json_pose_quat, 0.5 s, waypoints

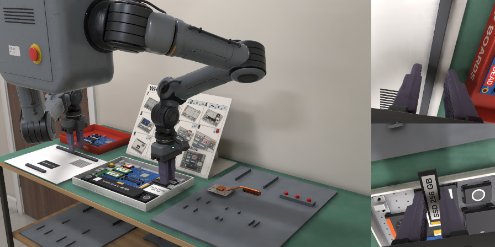R 293 -113 72, 0 0 -100, -100 -3 0, 21. L 345 433 43, 0 1 -100, 100 0 0, 32. Base. Camera -691 -1025 671, 73 62 -30, 64 -77 -2
{"right": {"position": [0.293, -0.113, 0.072], "rotation": [0.001, 0.716, -0.698, 0.001], "gripper": 0.021}, "left": {"position": [0.345, 0.433, 0.043], "rotation": [0.004, -0.707, -0.708, -0.001], "gripper": 0.032}, "base": [0.000, 0.000, 0.000]}

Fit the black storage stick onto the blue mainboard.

{"right": {"position": [0.289, 0.006, 0.068], "rotation": [0.001, 0.717, -0.697, 0.001], "gripper": 0.000}, "left": {"rotation": [0.003, -0.707, -0.708, -0.001]}}
